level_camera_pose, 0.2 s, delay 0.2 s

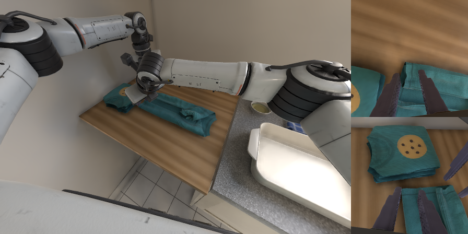R -151 343 401, -37 79 49, 72 -9 69, 32. L -111 348 507, 11 99 -1, 99 -11 -9, 36. Base. Head 12 49. Camera 403, 0 75 66, 100 0 0
R462586350463579549572491569032 L472587377511599499599489491036 B500500500 E500500

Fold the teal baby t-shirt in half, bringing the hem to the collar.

R459591353464578552574490567032 L473591378512599498598488483036
